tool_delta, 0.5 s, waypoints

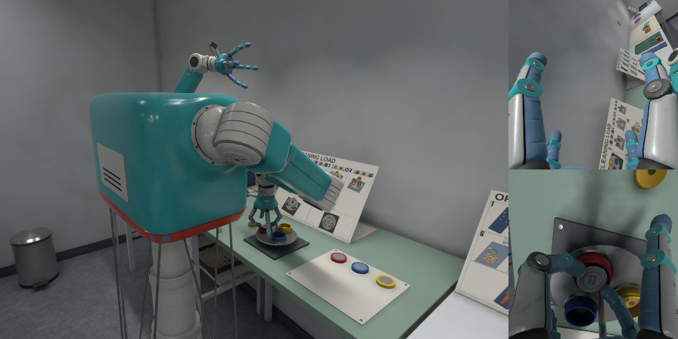R 40 481 1007, -2 100 1, 99 2 13, 29, tips 0 -21 111, 83 0 119, 0 21 111, -87 0 116. L -29 -82 1180, 89 7 -46, -45 -5 -89, 126, tips 0 73 123, 73 0 123, 0 -73 123, -73 0 123. Base. Camera 532, 0 26 97, 100 0 0

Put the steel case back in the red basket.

R500500501500500500504t500498500i501500500m500503500r500500500 L500500500 B500500500
